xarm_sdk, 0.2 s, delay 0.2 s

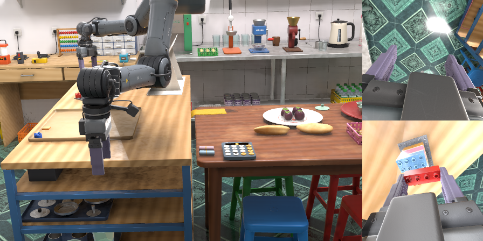R 492 -551 1016, 0 0 -100, 73 69 0, 63. L 203 737 1051, 0 0 -100, 0 -100 0, 94. Base. Camera -27 1858 1527, 2 -95 -31, -100 -1 -3
right.set_servo_cartesian([492.4, -550.6, 1016.2, 180.0, -0.3, 133.5])
right.set_gripper_position(566)
left.set_servo_cartesian([203.3, 737.0, 1050.7, 180.0, 0.0, 0.0])
left.set_gripper_position(850)
base.move(0.0, 0.0, 0.0)

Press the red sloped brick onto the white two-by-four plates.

right.set_servo_cartesian([492.6, -578.3, 990.6, 179.8, -0.1, 138.7])
right.set_gripper_position(480)
left.set_servo_cartesian([203.2, 736.6, 1050.8, 180.0, 0.0, 0.0])
